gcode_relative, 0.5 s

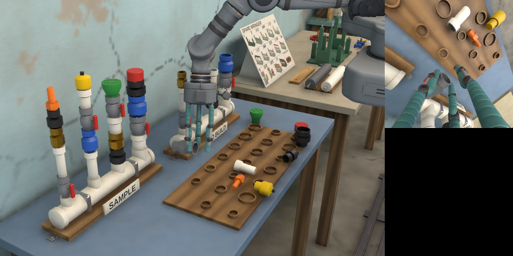R 548 197 865, -12 26 -96, -99 -4 11, 48. Base. Camera -55 1245 1504, 46 -78 -43, -86 -51 0

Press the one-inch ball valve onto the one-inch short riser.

G91 G1 X-8.8 Y-34.0 Z34.5 A3.0 B10.5 C-16.8 S44.6
